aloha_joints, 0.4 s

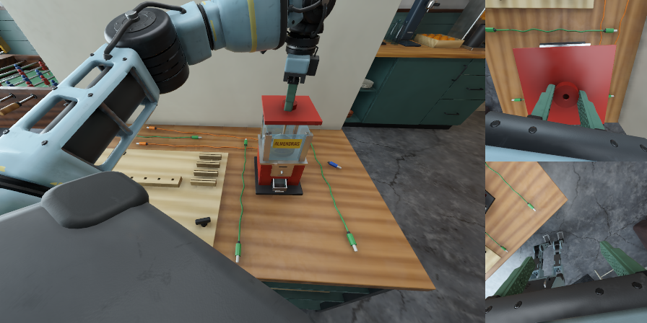R joints 147 55 -87 107 -57 114 -120, 379 -281 405, -1 1 -100, 0 -100 -1, 110. L joints 129 21 -95 59 -76 100 -35, 607 176 293, 0 0 -100, 96 28 0, 38. Torso joints 454. Base. Head 32 45. Camera 154 43 521, 60 37 -71, 53 -85 0
[2.257, 0.363, -1.663, 1.033, -1.325, 1.743, -0.615, 0.35, 2.573, 0.952, -1.511, 1.861, -0.998, 1.994, -2.095, 1.00, 0.454, 0.000, 0.000, 0.000, 0.560, 0.789]

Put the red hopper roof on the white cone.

[2.240, 0.374, -1.667, 1.057, -1.333, 1.722, -0.604, 0.26, 2.573, 0.953, -1.510, 1.863, -0.998, 1.994, -2.094, 1.00, 0.454, 0.000, 0.000, 0.000, 0.560, 0.788]
